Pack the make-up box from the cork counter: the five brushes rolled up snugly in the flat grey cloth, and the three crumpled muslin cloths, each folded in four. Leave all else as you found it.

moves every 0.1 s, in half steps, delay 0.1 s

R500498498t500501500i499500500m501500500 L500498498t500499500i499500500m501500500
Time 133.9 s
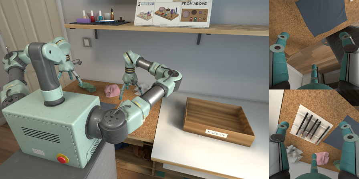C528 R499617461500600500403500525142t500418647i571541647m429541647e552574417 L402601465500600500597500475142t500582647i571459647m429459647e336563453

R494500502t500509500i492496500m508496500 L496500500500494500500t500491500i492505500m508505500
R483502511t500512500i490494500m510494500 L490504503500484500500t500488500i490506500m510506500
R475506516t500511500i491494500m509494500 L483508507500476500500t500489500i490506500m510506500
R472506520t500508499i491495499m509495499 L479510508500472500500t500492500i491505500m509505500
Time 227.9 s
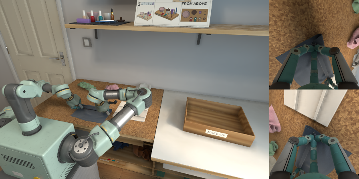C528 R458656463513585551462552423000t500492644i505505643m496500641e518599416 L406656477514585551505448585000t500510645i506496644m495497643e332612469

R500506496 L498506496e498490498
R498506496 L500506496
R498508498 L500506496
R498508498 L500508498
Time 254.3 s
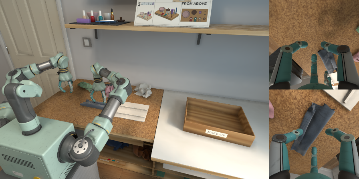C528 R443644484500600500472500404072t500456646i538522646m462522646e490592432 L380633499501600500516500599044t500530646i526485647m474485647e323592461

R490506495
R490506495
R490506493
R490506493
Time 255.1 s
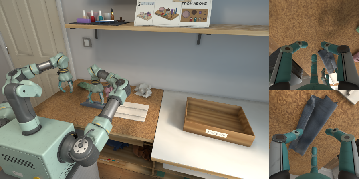C528 R439647483500600500472500404072t500456646i538522646m462522646e489593433 L380633499501600500516500599044t500530646i526485647m474485647e323592461

R490506493
R490508493
R492508493
R492510495
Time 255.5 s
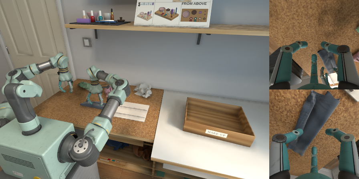C528 R437649482500600499473500404072t500456646i538522646m462522646e488594433 L380633499501600500516500599044t500530646i526485647m474485647e323592461

R494510496
R494510496
R496510496
R498510496
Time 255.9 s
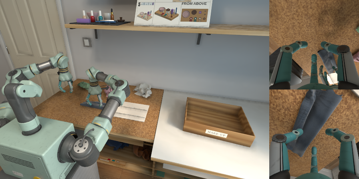C528 R436651482500600499473499404072t500456646i538522646m462522646e487596434 L380633499501600500516500599044t500530646i526485647m474485647e323592461

R498512498
R500512498
R500512498
R500512496
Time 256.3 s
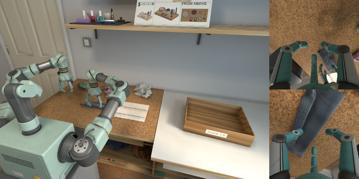C528 R435654482500600499473499404072t500456646i538522646m462522646e488598435 L380633499501600500516500599044t500530646i526485647m474485647e323592461

R500512496
R500512498
R500512498
R500512498
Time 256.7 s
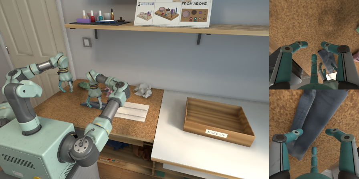C528 R435656482500600499473499404072t500456646i538522646m462522646e488599435 L380633499501600500516500599044t500530646i526485647m474485647e323592461

R500512496
R502510496
R502506496
hold
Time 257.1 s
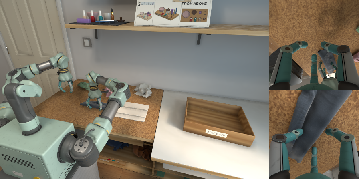C528 R435658482500600499473500404072t500456646i538522646m462522646e488600435 L380633499501600500516500599044t500530646i526485647m474485647e323592461

hold
R500498498
hold
hold
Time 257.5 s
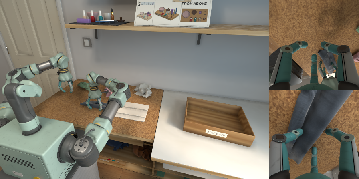C528 R435659482500600500473500404072t500456646i538522646m462522646e488601435 L380633499501600500516500599044t500530646i526485647m474485647e323592461

hold
Rt500504500i497498500m504498500
R502498498t500505500i496498500
R502498500t500505500i496498500m504498500
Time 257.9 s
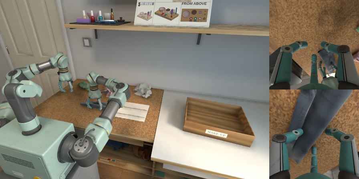C528 R435659482500600500473500404068t500458647i536521646m464521646e488601435 L380633499501600500516500599044t500530646i526485647m474485647e323592461

R502498500t500508500i493496500m507496500
R502498500t500502500i498499500m502499500
Rt500506499i493496499m507496499
Rt500505500i496498500m504497500
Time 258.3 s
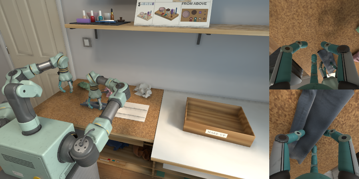C528 R435659482500600500473500404059t500462647i532519646m468518647e488601435 L380633499501600500516500599044t500530646i526485647m474485647e323592461

hold
Ri497498500m504498500
Rt500500499i496497500m504497500
Rm504497500
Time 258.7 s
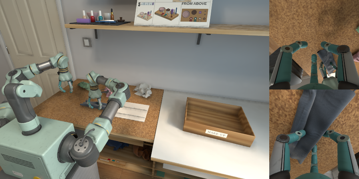C528 R435658482500600500473500404052t500464647i528517646m472517647e488600435 L380633499501600500516500599044t500530646i526485647m474485647e323592461

Ri496497500m504497500
Rt500505500i497498499m504497499
Rt500509498i492495497m508494496
Rt500514497i488493495m513492494
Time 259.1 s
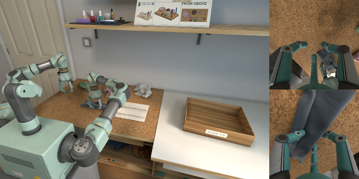C528 R435659482500600500473500404046t500464646i524514646m476515647e488601435 L380633499501600500516500599044t500530646i526485647m474485647e323592461

Ri489493495m512493495
Rt500510498i492495497m508495497
Rt500510498i494495498m507495498
Ri494495498
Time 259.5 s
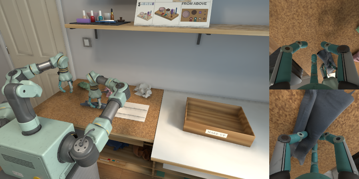C528 R435658482500600500473500404028t500471645i515511643m486510643e488600435 L380633499501600500516500599044t500530646i526485647m474485647e323592461

Rt500510498m505495498
Rt500511497i494495497m505494497
Ri494494497m506494497
Rt500511497
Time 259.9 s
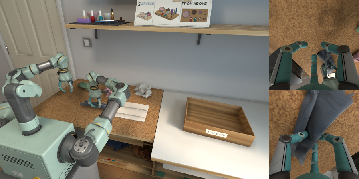C528 R435658482500600500473500404024t500472646i513510643m488510643e488600435 L380633499501600500516500599044t500530646i526485647m474485647e323592461

Ri495495498
Ri495495498
Rt500510497m505495498
hold
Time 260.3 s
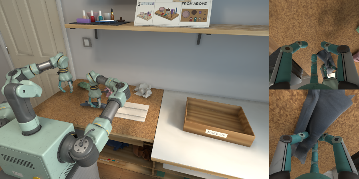C528 R435658482500600500473500404021t500474645i512509643m489509643e488600435 L380633499501600500516500599044t500530646i526485647m474485647e323592461

Ri495494497m505494498
Rt500510497
R500504496i494494497m505494497
R500500498t500511497
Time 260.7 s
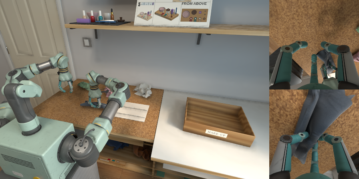C528 R435658482500600500473500404021t500474646i512509643m490509643e488600435 L380633499501600500516500599044t500530646i526485647m474485647e323592461

R500496498
R500492496m505494497
R500486496t500511497i494494497
R502482496
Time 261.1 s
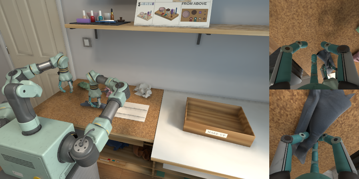C528 R435657482500600500473500404018t500475646i510509643m491509643e488600435 L380633499501600500516500599044t500530646i526485647m474485647e323592461

R502480498502500500500t500511496m505493497
R502480498506498498500t500509497i495495497m506494497
R502478498512498497500t500508497i495495497
R502476496514500497500t500508497
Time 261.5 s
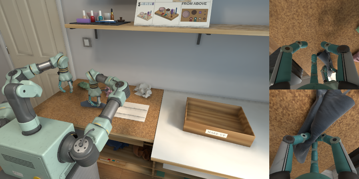C528 R435654482501600501473501404011t500480645i509507643m493506642e488598435 L380633499501600500516500599044t500530646i526485647m474485647e323592461

R502474496514500497500t500509497i494495497m505495497
R504474496512500497500
R506474498514500497500m506495497
R506474498514500497500i493495497
